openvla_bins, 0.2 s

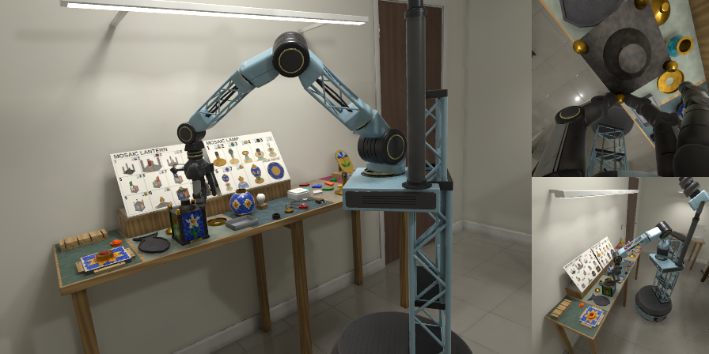R -252 97 1391, 9 96 27, 3 -28 96, 12, tips 0 -19 175, 30 102 172, 0 17 177, -30 103 172. Base. Camera 502, -9 -98 -20

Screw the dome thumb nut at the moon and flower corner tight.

129 128 128 132 201 145 1 128 128 128 128 128 128 128 128 128 128 128 128 128 128 128
